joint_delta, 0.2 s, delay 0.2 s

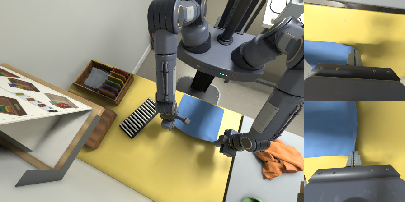R joints -8 62 -5 87 -6 32 -80, 520 -86 43, 0 21 -98, 100 1 0, 2. L joints -17 64 -32 89 41 38 57, 518 152 44, 1 -26 -97, 100 1 1, 2. Torso joints 584. Base. Camera 740 -70 801, -36 -21 -91, -43 90 -4

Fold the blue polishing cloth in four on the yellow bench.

R514545509385498567490498 L514547486387484561544498 B500500500
